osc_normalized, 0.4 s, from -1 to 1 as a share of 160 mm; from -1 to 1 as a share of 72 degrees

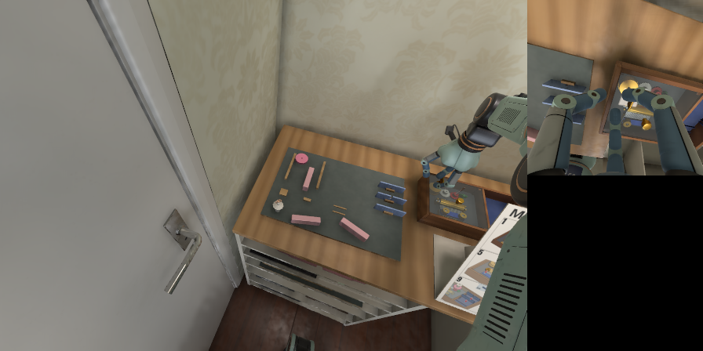R 620 -107 89, 0 0 -100, -26 -96 0, 28, tips 0 -23 147, 18 10 146, -19 12 146. Base. Camera 40 236 698, 54 20 -82, 36 -93 0

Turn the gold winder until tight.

[-0.036, -0.117, -0.003, 0.000, 0.000, 0.000, 0.56, 0.000, 0.000, 0.000, 0.014, 0.001, 0.007, 0.000, 0.000, 0.000, 0.000, 0.000, 0.000]
